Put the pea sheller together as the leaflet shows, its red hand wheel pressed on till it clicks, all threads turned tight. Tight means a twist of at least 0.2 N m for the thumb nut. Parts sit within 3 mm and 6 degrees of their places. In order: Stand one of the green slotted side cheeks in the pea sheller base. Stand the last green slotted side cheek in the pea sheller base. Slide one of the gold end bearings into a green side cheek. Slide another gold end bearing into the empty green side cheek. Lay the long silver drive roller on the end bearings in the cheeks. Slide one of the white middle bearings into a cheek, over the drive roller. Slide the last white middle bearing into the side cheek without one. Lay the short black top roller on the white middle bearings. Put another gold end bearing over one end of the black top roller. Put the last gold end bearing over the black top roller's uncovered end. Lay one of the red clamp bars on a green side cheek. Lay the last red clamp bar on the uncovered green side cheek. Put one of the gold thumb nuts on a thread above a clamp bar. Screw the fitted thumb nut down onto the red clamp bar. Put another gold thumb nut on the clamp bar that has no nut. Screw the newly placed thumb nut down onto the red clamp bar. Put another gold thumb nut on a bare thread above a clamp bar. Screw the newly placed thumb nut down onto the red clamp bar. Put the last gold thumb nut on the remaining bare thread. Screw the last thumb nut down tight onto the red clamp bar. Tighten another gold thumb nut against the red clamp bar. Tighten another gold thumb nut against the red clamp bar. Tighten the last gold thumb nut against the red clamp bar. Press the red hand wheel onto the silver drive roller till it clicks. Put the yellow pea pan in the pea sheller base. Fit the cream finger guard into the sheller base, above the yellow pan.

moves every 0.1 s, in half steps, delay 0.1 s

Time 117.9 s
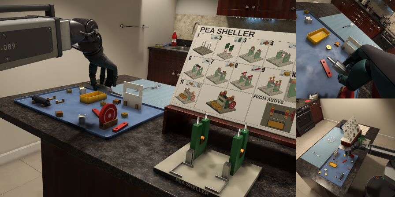C518 R465565483495600502553501585019t517532621i522566623m504565623r487565619l473580606e444518434

R591472429500504500500
R591474429
R591476427498502498500
R593476427498502498500
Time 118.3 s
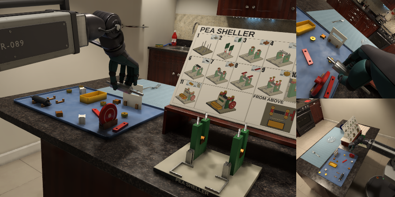C518 R483559468494600503554501584019t517532621i522566623m504565623r487565619l473580606e459513422

R593478427
R593480427498504500500
R593482427
R593482427500504498500
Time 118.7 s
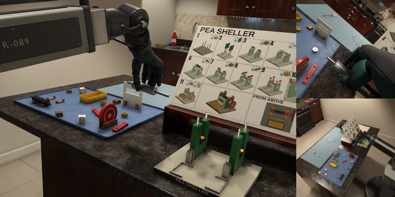C518 R502555453495600502555501583019t517532621i522566623m504565623r487565619l473580606e474509411

R593486427
R593488427498502498500
R593492427498502498500
R595496426498504500500
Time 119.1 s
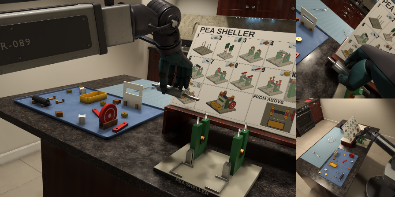C518 R521552437495600503557501582019t517532621i522566623m504565623r487565619l473580606e490507399

R593504427498504500500
R589512429498504498500
R583530431
R572548442500504498500
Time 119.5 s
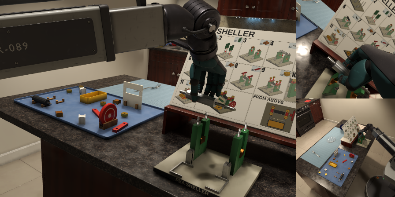C518 R540552422495600502558501581019t517532621i522566623m504565623r487565619l473580606e506507388

R547556462
R521548484
R504528498
hold
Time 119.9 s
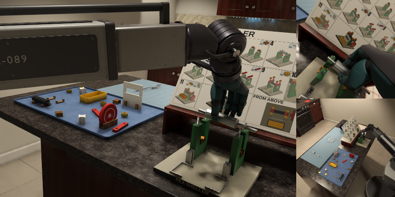C518 R551563414496600502560501580019t517532621i522566623m504565623r487565619l473580606e515515381

hold
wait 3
R500500502
hold
hold
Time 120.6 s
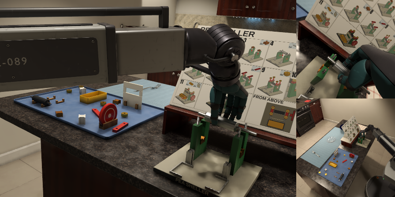C518 R550564414496600502560501580019t517532621i522566623m504565623r487565619l473580606e515516381

hold
R502504502498494500500
R502510502498488498500
R502520502500488498500
R500528500500492500500
